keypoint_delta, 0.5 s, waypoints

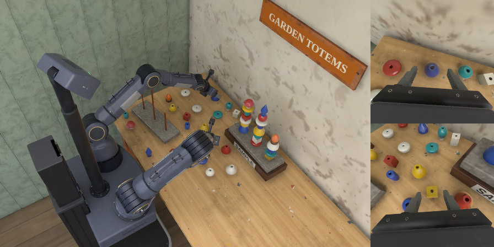R 122 1371 1058, 14 78 61, 97 0 -22, 56. L 160 1367 1391, 45 78 45, 70 0 -71, 78. Base. Camera 1428, 0 76 65, 100 0 0

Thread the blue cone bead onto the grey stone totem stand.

R500500500 L510532511
